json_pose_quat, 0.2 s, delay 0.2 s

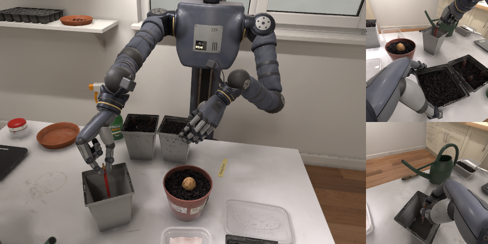R 845 -192 167, 40 36 -84, 68 -73 1, 0, tips 15 38 124, 16 55 125, 6 45 63, -10 43 56, -22 42 51. L 573 -27 133, -6 -67 -74, -100 9 -1, 96, tips 16 12 122, 22 -106 124, 4 -108 124, -13 -102 121, -28 -101 104. Camera 1265 40 584, -84 -10 -53, -14 99 3
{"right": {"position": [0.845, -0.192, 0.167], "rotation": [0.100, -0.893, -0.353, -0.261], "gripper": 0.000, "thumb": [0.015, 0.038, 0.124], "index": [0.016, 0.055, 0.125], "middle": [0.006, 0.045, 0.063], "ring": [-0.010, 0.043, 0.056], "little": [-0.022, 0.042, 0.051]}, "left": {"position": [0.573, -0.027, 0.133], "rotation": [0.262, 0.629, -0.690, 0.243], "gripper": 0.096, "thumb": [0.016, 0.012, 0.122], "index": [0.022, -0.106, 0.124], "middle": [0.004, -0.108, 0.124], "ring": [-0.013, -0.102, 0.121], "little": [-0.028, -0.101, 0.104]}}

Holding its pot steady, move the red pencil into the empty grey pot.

{"right": {"thumb": [0.016, 0.044, 0.122], "index": [0.017, 0.049, 0.123], "ring": [-0.010, 0.042, 0.056], "little": [-0.021, 0.041, 0.052]}, "left": {"position": [0.574, -0.027, 0.132], "rotation": [0.264, 0.630, -0.690, 0.241], "gripper": 0.089, "thumb": [0.016, 0.003, 0.124], "index": [0.021, -0.103, 0.125], "middle": [0.004, -0.105, 0.125], "ring": [-0.013, -0.103, 0.122]}}
